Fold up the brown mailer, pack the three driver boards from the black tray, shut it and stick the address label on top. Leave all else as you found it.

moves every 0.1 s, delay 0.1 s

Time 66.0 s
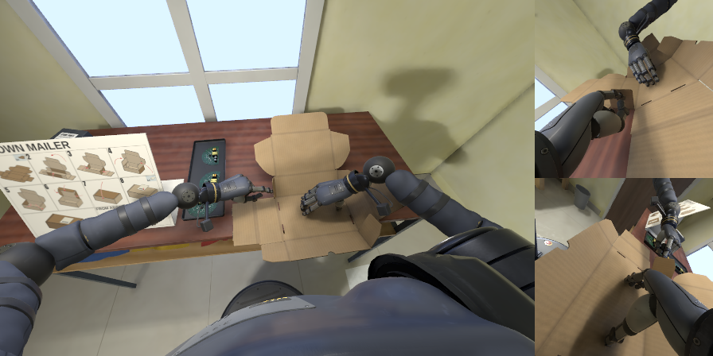C554 R549642320496600502401496489096t515486622i521606624m504605625r488607622l472604602e624594265 L495637331546587520420550467000t533422594i531390621m505460564r490463559l478462554e393591267 E484554

Rt501505502 L527506512501497497500i499498499e518507514
L524511512500495499500e516494521
Rt501506502m497505502 L520513512498494502500i498499500e515483527
L514512511497495505500i498500500e514487522
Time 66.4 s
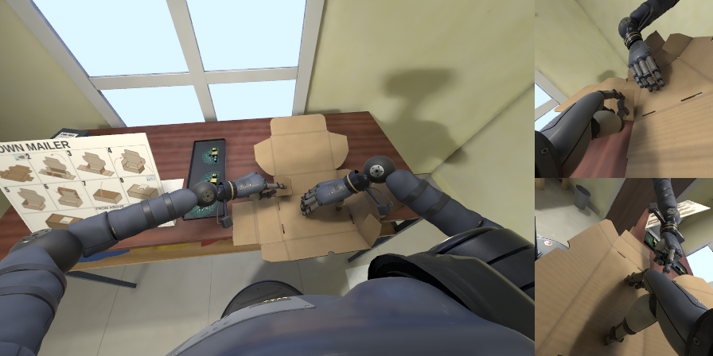C554 R549642320496600502401496489096t515487623i521606624m505605625r488607622l472604602e624594265 L505641335545586522423550462000t533422594i530388620m505460564r490463559l478462554e400590276 E484554

Rm497506501 L509512511496496507500i498501501e513501510
Rm496506501 L505512512496495508500e514515500
Rt501505501 L502508509497496505500i499501501
L498502503
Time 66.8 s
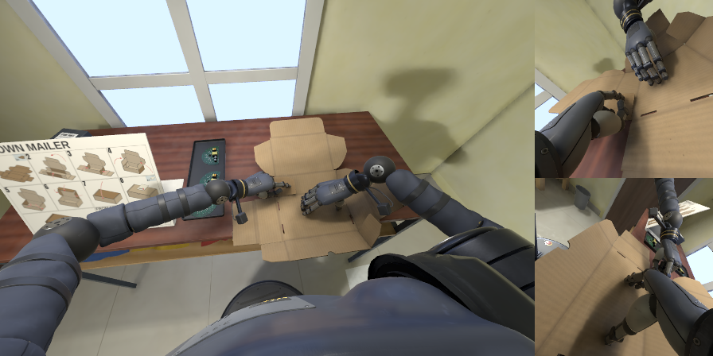C554 R549642320496600502401496489096t515488623i521606624m504606626r488607622l472604602e624594265 L508645338536591521421541455000t533422594i529389621m505460564r490463559l478462554e405592278 E484554

L485492492500498499500
L471482481501498498500i500500499
Rt501506501m496506500 L461482473502498497500
L460487470502498496500i500501500
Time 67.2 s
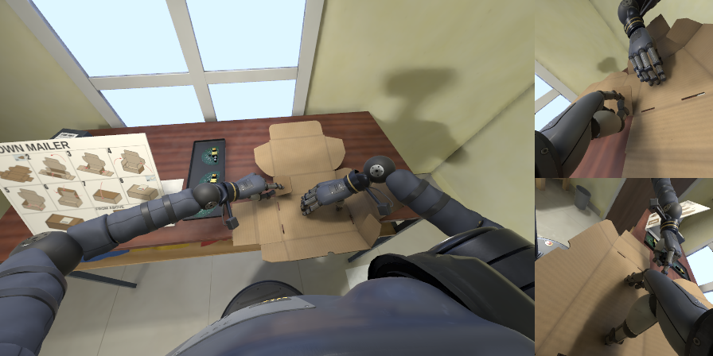C554 R549642320496600502401496489096t515487622i521606624m504606626r488607622l472604602e624594265 L497639330537590524423544454000t533422594i528389621m505460564r490463559l478462554e394592267 E484554

L463495465501498496500
Rt501504501 L468500461501498497500i500501501
L472505457502498497500
L476509454502498496500
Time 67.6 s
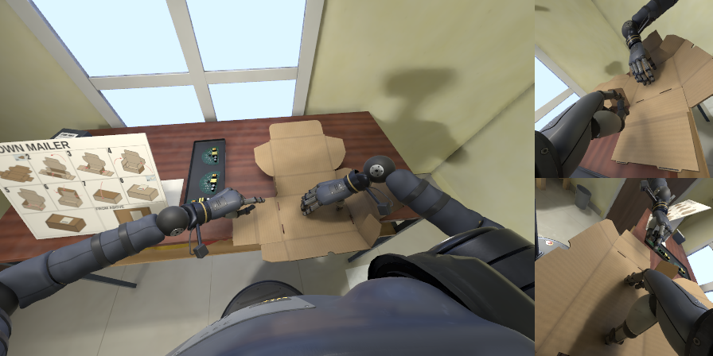C554 R549642320497600502401497489096t515488623i521606624m504607625r488607622l472604602e624594266 L483637312541587528427549453000t533422594i528390622m505460564r490463559l478462554e380591245 E484554

L485511451501498496500
L493511450501498497500
L500512449502498497500
Rm495506501 L505514450502498497500
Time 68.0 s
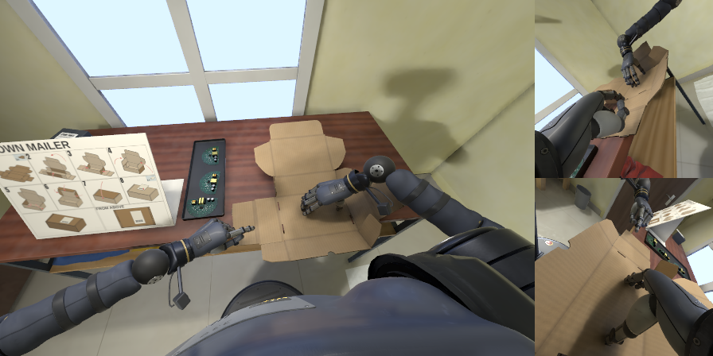C554 R549642320497600502401497489096t515488623i521606624m504606625r488607622l472604602e624594266 L479642290544584532431555452000t533422594i528390622m505460564r490463559l478462554e378594220 E484554

L507525457502498497500
L510536468502498496500
L525532485501498496500
L538518501501498497500
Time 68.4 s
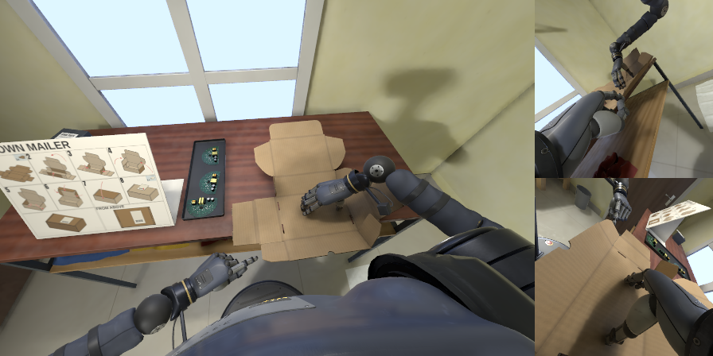C554 R549642320496600502401497489096t515488623i521606624m504606625r488607622l472604602e624594266 L485653275548580537436560452000t533422594i528390622m505460564r490463559l478462554e386602204 E484554

Rm496506500 L527499512501500498500
Rt502504501 L507483519500503499500
L498475523499505500500
L498475524499506500500
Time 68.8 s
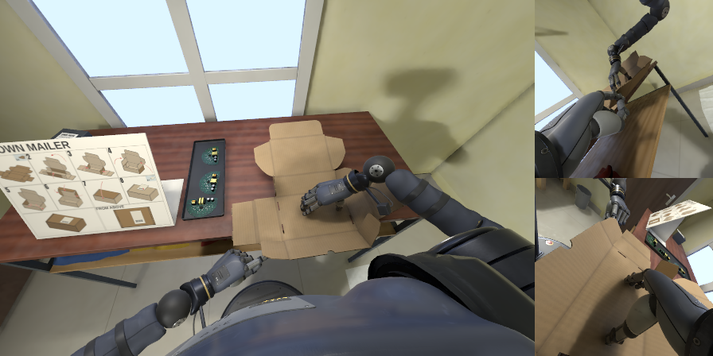C554 R549642320497600502401497489096t515488623i521606624m504607625r488607622l472604602e624594266 L492648281550579536436562455000t533422594i529391622m505460564r490463559l478462554e389607210 E484554

L506476525499509499500i500499499
L514479524500512500500
L521485520500513500500
L526491514499514500500
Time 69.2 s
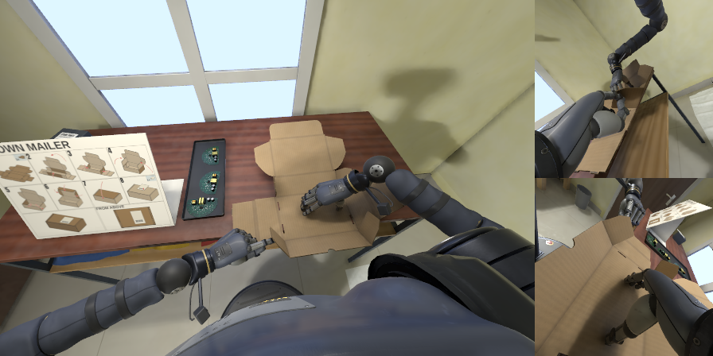C554 R549642320497600502401497489096t515488623i521606624m504606625r488607622l472604602e624594265 L498639290555579528429562466000t533422594i528392622m505460564r490463559l478462554e384601235 E484554

Rm496506501 L528497509499513501500i501497499
L529502506499512502500
L528508503498510504500i501497499
L525512500498508506500i501497499
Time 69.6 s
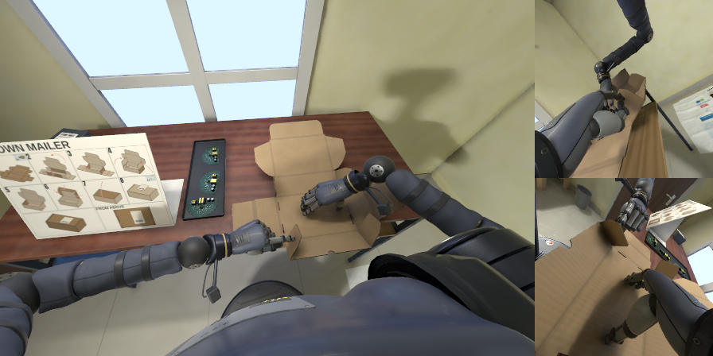C554 R549642320497600502401497489096t515488623i521606624m504606625r488607622l472604602e624594266 L510640291556581516422559478000t533422594i529390621m505460564r490463559l478462554e390596258 E484554

L519515496497506510500
L514515494496504513500
L507510497497502509500
L500504501499500503500i500501501
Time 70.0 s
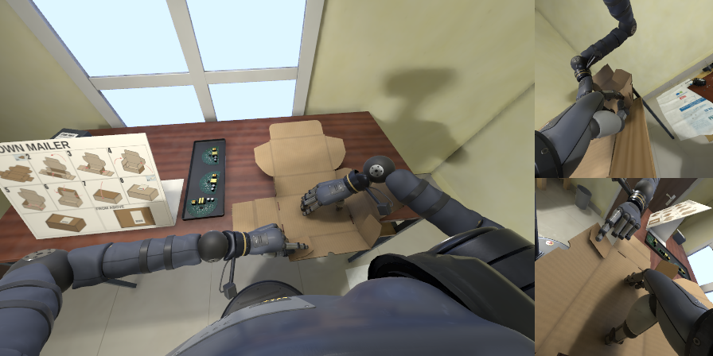C554 R549642320497600502401497489096t515488623i521606624m504607625r488607622l472604602e624594266 L516645288545589509413546482000t533422594i529388620m505460564r490463559l478462554e397598265 E484554

L485498503501494498500i500502501
Rm497506501 L471494503503487494500
L463492501504484492500
L462492501504484492500i500502501
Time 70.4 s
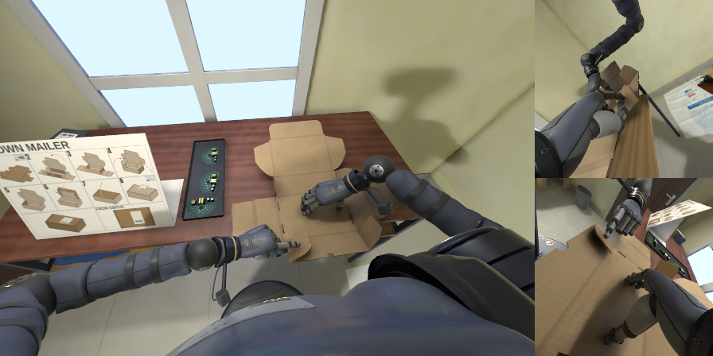C554 R549642320497600502401497489096t515488623i521606624m504607625r488607622l472604602e624594266 L506643289549585520420553470000t533422594i529389621m505460564r490463559l478462554e389602247 E484554

L464498496504484492500i500501500
L466505488504484492500
Rm496506501 L468509482504484493500
L470512480503485493500
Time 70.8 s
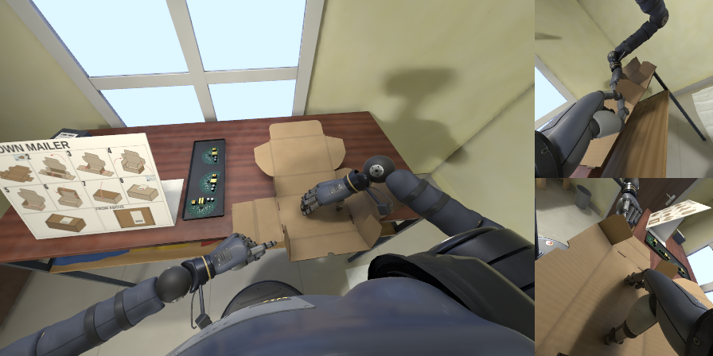C554 R549642320497600502401497489096t515488623i521606624m504606625r488607622l472604602e624594266 L491643284552577537436563457000t533422594i529390621m505460564r490463559l478462554e386604214 E484554

L479511484502490495500
L491506494
L498502502
L500501503500499500500
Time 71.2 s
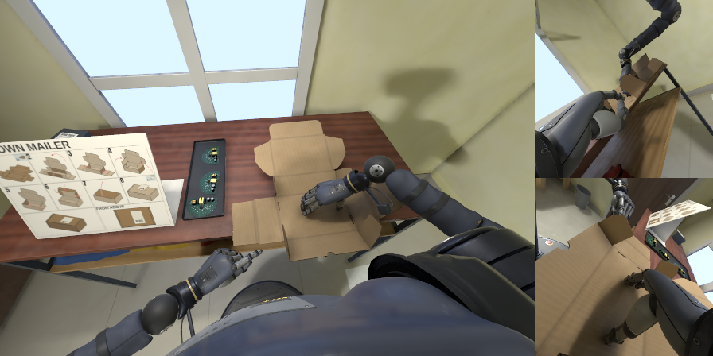C554 R549642320497600502401497489096t515488623i521606624m504606625r488607622l472604602e624594266 L486645280551574543443567453000t533422594i529390621m505460564r490463559l478462554e388603201 E484554

Rm496506501 L500501502
L500501502
hold
hold
hold
